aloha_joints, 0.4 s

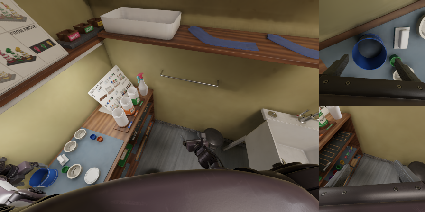R joints -14 63 -62 121 48 -33 42, 362 -237 986, 78 0 -62, 0 -100 0, 104. L joints 9 34 64 44 -25 -77 -4, 268 715 907, 0 0 -100, 64 -77 0, 108. Torso joints 946. Base. Head -7 53. Camera 127 -7 1649, 60 -7 -80, -12 -99 0
[0.165, 0.585, 1.114, 0.767, -0.439, -1.345, -0.071, 0.98, -0.237, 1.094, -1.075, 2.108, 0.844, -0.585, 0.730, 0.94, 0.946, 0.000, 0.000, 0.000, -0.120, 0.919]

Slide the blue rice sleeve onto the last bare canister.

[0.160, 0.597, 1.116, 0.747, -0.438, -1.332, -0.081, 0.98, -0.236, 1.094, -1.075, 2.108, 0.844, -0.585, 0.730, 0.94, 0.946, 0.000, 0.000, 0.000, -0.119, 0.919]
